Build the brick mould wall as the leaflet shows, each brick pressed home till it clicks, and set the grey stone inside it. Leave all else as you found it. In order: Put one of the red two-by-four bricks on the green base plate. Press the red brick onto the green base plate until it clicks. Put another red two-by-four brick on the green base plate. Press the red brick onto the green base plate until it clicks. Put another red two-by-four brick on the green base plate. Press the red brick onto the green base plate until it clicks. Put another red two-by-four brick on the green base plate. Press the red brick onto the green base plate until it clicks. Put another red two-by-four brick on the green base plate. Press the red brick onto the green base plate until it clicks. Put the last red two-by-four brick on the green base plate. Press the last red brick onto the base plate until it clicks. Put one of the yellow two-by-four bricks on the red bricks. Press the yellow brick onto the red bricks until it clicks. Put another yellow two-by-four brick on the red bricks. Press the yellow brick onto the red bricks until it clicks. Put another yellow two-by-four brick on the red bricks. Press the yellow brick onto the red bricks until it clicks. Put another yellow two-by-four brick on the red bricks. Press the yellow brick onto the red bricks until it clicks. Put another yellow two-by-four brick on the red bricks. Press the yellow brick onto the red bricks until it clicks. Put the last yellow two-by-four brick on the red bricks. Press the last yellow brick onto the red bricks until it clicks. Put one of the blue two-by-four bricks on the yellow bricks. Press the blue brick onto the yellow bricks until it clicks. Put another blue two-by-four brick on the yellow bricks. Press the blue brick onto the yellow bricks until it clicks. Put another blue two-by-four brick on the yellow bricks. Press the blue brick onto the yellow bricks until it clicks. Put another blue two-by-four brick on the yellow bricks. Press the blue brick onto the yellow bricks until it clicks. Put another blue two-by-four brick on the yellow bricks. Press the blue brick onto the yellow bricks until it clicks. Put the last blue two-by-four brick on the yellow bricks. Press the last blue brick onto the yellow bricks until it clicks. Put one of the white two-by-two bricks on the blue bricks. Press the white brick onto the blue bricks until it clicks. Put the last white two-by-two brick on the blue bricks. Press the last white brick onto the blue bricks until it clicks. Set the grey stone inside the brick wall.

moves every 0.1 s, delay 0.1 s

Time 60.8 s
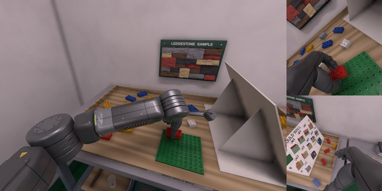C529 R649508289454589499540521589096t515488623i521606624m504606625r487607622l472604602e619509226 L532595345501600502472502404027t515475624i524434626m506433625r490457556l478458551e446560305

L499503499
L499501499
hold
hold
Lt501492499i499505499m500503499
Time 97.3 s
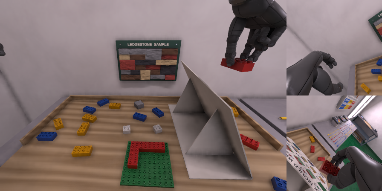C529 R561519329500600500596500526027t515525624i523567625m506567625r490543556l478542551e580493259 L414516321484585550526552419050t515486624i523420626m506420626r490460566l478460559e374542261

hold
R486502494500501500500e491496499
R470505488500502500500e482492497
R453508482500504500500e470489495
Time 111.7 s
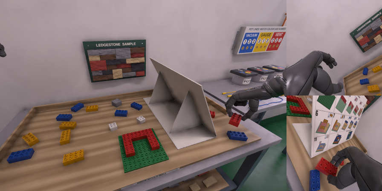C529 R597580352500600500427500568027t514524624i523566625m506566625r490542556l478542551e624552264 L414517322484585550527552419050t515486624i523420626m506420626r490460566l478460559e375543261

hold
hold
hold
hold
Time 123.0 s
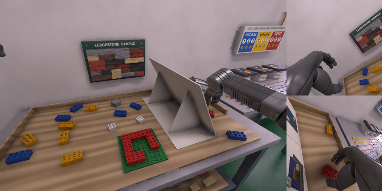C529 R582594386500600500545500589043t515517624i523576625m506575625r490540566l479539560e596549288 L413517322484585550526552419050t515486624i523420626m506420626r490460566l478460559e373543260

R500506499t500504500i500495500m500495500
Rt500504500i500495500m500495500
Rt500504500i500495500m500495500
Rt500504500i500495500m500495500
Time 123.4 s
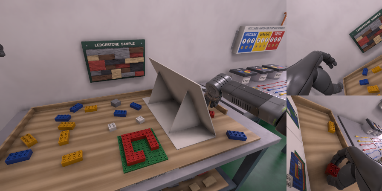C529 R582599386499600500544500590033t515522624i523570625m506569625r490540566l479539560e597552288 L413517321484585550526552419050t515486624i523420626m506420626r490460566l478460559e373543260

R501496499t500499500i500495500m500499500
R501483499t500503499i500499499m500498499
R500466498t501510498i500498499m500496498r500500498l500500498
R495449493t501517496i499496498m500494497r500500497l501500497
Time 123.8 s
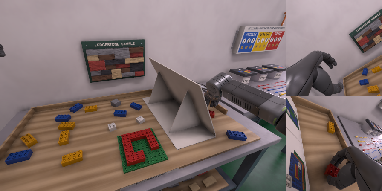C529 R582597386499600500545500590030t515521624i524566625m506567625r490540566l479539560e597551288 L413517322484585550526552419050t515486624i523420626m506420626r490460566l478460559e373543260

R489439486t501516496i499494498m500493497e497471497
R483436480i499493498m500492497r500500497l501501497e498466493
R481438476t501514497r500500497
R479440474l500500498
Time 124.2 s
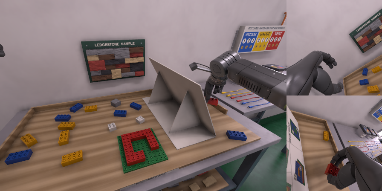C529 R578574381499600501545500590027t515525624i523567625m506566625r490540563l479539556e596540286 L413517321484585550526552419050t515486624i523420626m506420626r490460566l478460559e373543260

R478439474r500500497l500500498
R477439474
R478440474t501515497r500501497l500501498e485468493
R479439473
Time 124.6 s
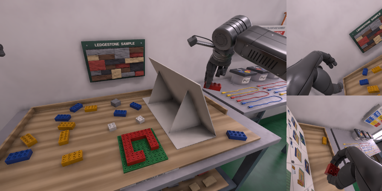C529 R569550372499600501545500590027t515524624i523566625m506566625r490540559l479540554e594528283 L413517321484585550526552419050t515486624i523420626m506420626r490460566l478460559e373543260

R478441473
R474444471r499501499l500501499
R469449469
R461462464e480475491
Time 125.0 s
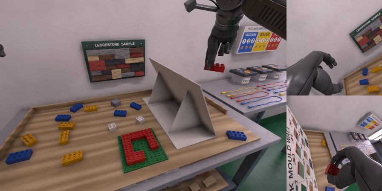C529 R560527361499600501545500589027t515525624i523566625m506566625r490541557l478541552e587516280 L413517322484585550526552419050t515486624i523420626m506420626r490460566l478460559e373543260

R453478461500499499500r500501499l500501499e485481491
R449493461500496499500e490486492
R447504462500493500500e492487492
R448512463499490501500e495492495
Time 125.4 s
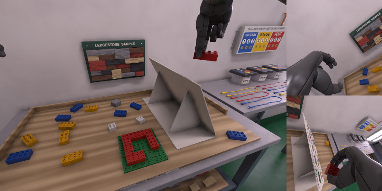C529 R544516348500600501544499590027t515525624i523566625m506566625r490542556l478542551e580508276 L413517322484585550526552419050t515486624i523420626m506420626r490460566l478460559e374543260

R449517463499487501500e495498500
R454527467499485500500e499505505
R461539472500483500500e504512509
R472550479500483501500e512519511
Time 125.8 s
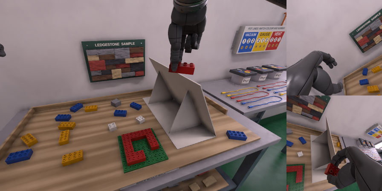C529 R520523333500600501527499596027t515525624i523566625m506566625r490542556l478542551e579506276 L413517322484585550526552419050t515486624i523420626m506420626r490460566l478460559e374543261

R482558485499482501500e518526513
R490561490499483501500e519529513
R492563492500483500500e518536516
R492563492500483500500
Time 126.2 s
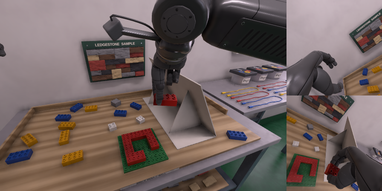C529 R511546326500600500503500600027t515525624i523566625m506566625r490542556l478542551e585515280 L414517322484585550526552419050t515486624i523420626m506420626r490460566l478460559e374543261

R492562492500483500500
R492563492500485501500
R493562493500487501500
R495552494500490500500e506527507
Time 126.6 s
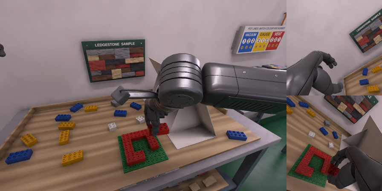C529 R507572323500600500480500598027t515525624i523566625m506566625r490542556l478542551e591531286 L413517322484585550526552419050t515486624i523420626m506420626r490460566l478460559e374543260

R497538496500493500500
R498519497
hold
hold
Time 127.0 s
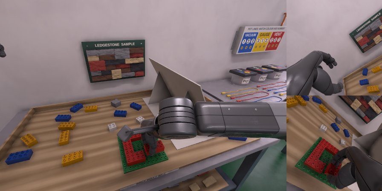C529 R505589322500600500470500595027t515525624i523566625m506566625r490542556l478542551e592540288 L413517322484585550526552419050t515486624i523420626m506420626r490460566l478460559e374543260

hold
hold
R501508501500499498500
R501517502500499496500
R500518502500499497500
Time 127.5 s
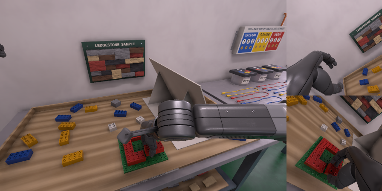C529 R505592322502600500469500595027t515525624i523566625m506566625r490542556l478542551e592540289 L413517322484585550526552419050t515486624i523420626m506420626r490460566l478460559e374543260

R500511501
R499505500
R499503499
hold
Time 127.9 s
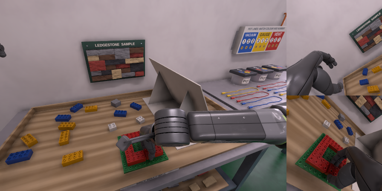C529 R505596323503600500469501595027t515525624i523566625m506566625r490542556l478542551e590543290 L413517322484585550526552419050t515486624i523420626m506420626r490460566l478460559e374543260

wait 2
R501499500
R501498499500499501500
hold
R500499499
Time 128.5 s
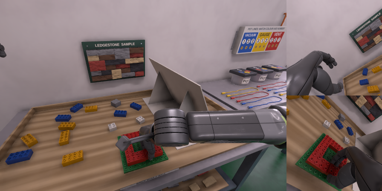C529 R505596323503600500468501595027t516525624i523566625m506566625r490542556l478542551e590543290 L413517322484585550526552419050t515486624i523420626m506420626r490460566l478460559e374543260

R500500499t500515496m500493498r500501500
R501501499
hold
hold
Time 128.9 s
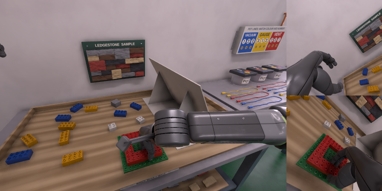C529 R504596323503600500468501595027t515525624i523566625m506566625r490543556l478542551e590544290 L413517322484585550526552419050t515486624i523420626m506420626r490460566l478460559e374543260

hold
Rt500508498i500496499m500496499
R501499499t500499500i500499500m500499500
R501498499i500501500m500501500
R501497499t500499500i500502500m500502500
R501491499t500499500i500503500m500503500
R501485499t500498500i500503500m500503500 L501498498
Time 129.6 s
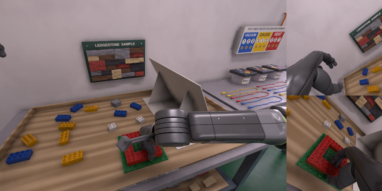C529 R505596323503600500468501595031t516523624i524569625m507568625r490543556l478542551e591543290 L413517322484585550526552419050t515486624i523420626m506420626r490460566l478460559e374543260

R503481498496501500500t500492500i500508500m500509500r500498503l501498502
R506482495493501500500i500509500m500509500r500497504l500499502e502488496
R515489486493501500500t499494500m500507500r500498506l500499504
R522498479495501500500r500500504l500499503
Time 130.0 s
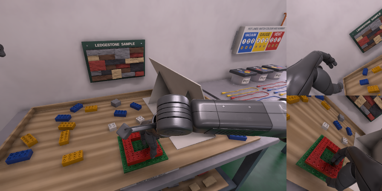C529 R506589321503600494469506595047t516516624i524577625m507577625r490541559l478541553e591540289 L413517322484585550526552419050t515486624i523420626m506420626r490460566l478460559e374543260

R518508483r500500503l501498504
R508516492r500500502l501498503
R501521498r500500502l501499504
R500522499r500500502l500500502
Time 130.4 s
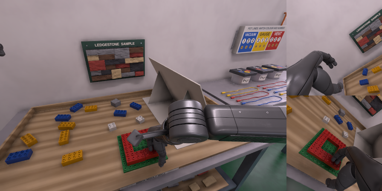C529 R511592317502600492470508595049t515514624i524578625m506578624r490540563l479539557e597541286 L413516322484585550526552419050t515486624i523420626m506420626r490460566l478460559e373543261

R501521497i500503501m500502502r500500502
Rm500504503l500500501
Ri501506501m500505503
R502517497i501507502m501506504
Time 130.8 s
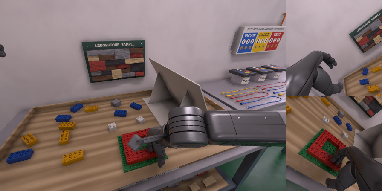C529 R511594318501600495470505595047t515514624i523575624m506576623r490540566l479539559e597543287 L413517322484585550526553419050t515486624i523420626m506420626r490460566l478460559e374543261

Ri501508502
R502507497m501507504 L502504507499500500500
R502489498i501509501m501508504 L504514519498500499500
R507476499496501498500i501508500e502485495 L506525532496501499500
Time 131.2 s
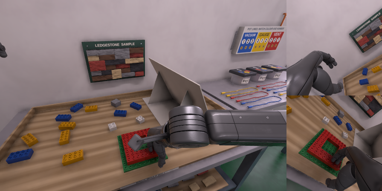C529 R511593317502600494470506595050t515514624i523579626m506579625r490540566l479539560e597542287 L413518323484586549527552419050t515486624i523420626m506420626r490460566l478460559e374543261

R517470500499502500500i501503500m500502501e513483487 L507533541494501498500
R531467497503505501500i500497499m500497498 L509538544492501498500
R541464496506507502500i499495499m500496498 L510540546491501497500
R547460496509509502500 L510540547491501497500
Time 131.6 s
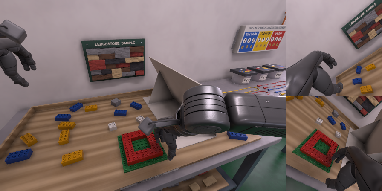C529 R520581315501600495474505596053t515514624i524582626m507582626r490540566l479539560e602537281 L417532339487590541527543414050t515486624i523420626m506420626r490460566l478460559e376547265

R548460497509511502500i500498500 L508540547490501497500e513509520
R547461496510512501500 L508541547490501497500e516509522
R546461496510512501500 L508540547490501497500e520508525
R545462496511512500500 L508541547490501497500e522509525
